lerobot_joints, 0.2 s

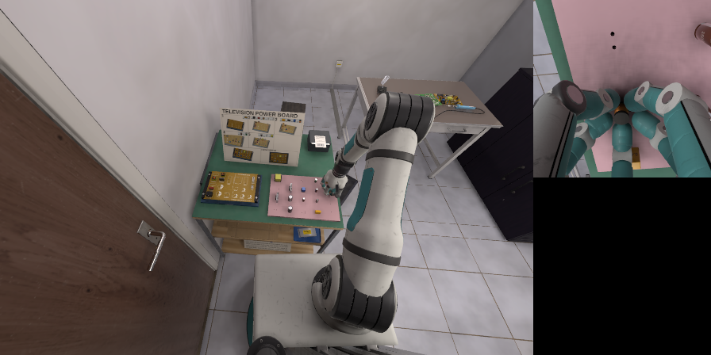R joints 17 49 106 1 25 -42, 542 -142 31, 0 0 -100, 91 42 0, 18, tips 0 -17 147, 16 -5 146, 10 14 146, -10 14 146, -16 -5 146. Torso joints 761. Base. Camera 16 185 897, 58 -1 -82, -2 -100 0
{"j1.pos": 16.6, "j2.pos": 48.7, "j3.pos": 105.7, "j4.pos": 0.7, "j5.pos": 25.5, "j6.pos": -41.9, "grip.pos": 11, "thumb_x.pos": 0.0, "thumb_y.pos": -17.2, "thumb_z.pos": 146.5, "index_x.pos": 15.8, "index_y.pos": -5.1, "index_z.pos": 146.2, "middle_x.pos": 10.1, "middle_y.pos": 13.7, "middle_z.pos": 146.2, "ring_x.pos": -9.8, "ring_y.pos": 13.7, "ring_z.pos": 146.4, "little_x.pos": -15.7, "little_y.pos": -5.0, "little_z.pos": 146.0, "t1.pos": 760.7, "forward.pos": 0.0, "left.pos": 0.0, "turn_left.pos": 0.0}

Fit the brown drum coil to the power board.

{"j1.pos": 16.6, "j2.pos": 48.7, "j3.pos": 105.7, "j4.pos": 0.7, "j5.pos": 25.3, "j6.pos": -41.8, "grip.pos": 12, "thumb_x.pos": 0.0, "thumb_y.pos": -16.1, "thumb_z.pos": 146.5, "index_x.pos": 16.2, "index_y.pos": -5.1, "index_z.pos": 146.4, "middle_x.pos": 10.4, "middle_y.pos": 13.9, "middle_z.pos": 146.4, "ring_x.pos": -9.4, "ring_y.pos": 13.3, "ring_z.pos": 146.4, "little_x.pos": -16.0, "little_y.pos": -5.0, "little_z.pos": 146.2, "t1.pos": 760.7, "forward.pos": 0.1, "left.pos": 0.1, "turn_left.pos": 0.0}
